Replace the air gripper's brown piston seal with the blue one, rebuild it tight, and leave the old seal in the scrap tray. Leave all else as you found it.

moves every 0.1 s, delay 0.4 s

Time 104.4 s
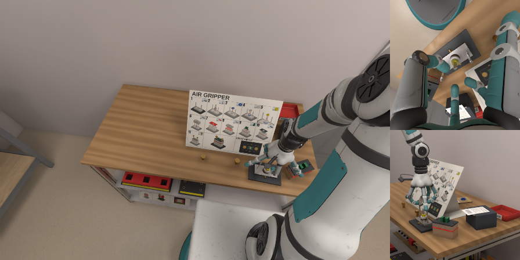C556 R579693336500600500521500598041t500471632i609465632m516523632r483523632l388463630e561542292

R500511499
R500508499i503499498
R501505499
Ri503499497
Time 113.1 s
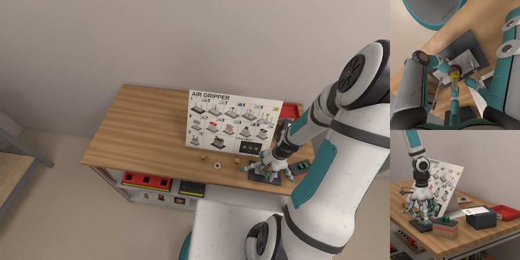C556 R578708336500600500521500598041t500471633i613464629m517523633r483523633l393465635e565549303

hold
hold
Rt500504500m498497500r502497500l494498495
R501500499500499500500t500506500m497496500r503496500
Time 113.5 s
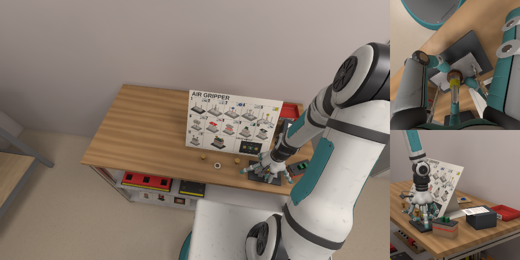C556 R578711336500600500521500598041t500471633i613464629m517523633r483523633l393465635e566552306

Rm497496500r503496500
R500499499500500500500t500505500m497496500r503496500
Rt500504500m497496500r503496500
Rt500502500m497496500r503496500
Rt500501499m499499499r501499499
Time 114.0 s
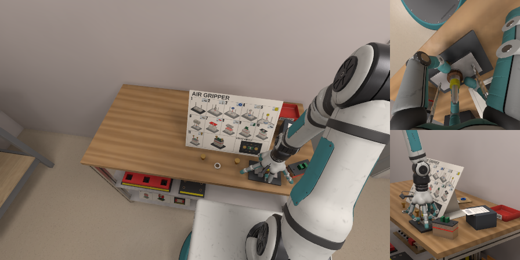C556 R579711336500600500520500598034t500476633i613464629m515521633r485520633l390464632e567552306

Rt500503497i497501503m498497497r502498497l501500500
Rt500505496i494502505m497496496r503496496l504501503
R500496499t500505496i494502505l507502506
R500492499t500506497i494502505m497495497l506502505
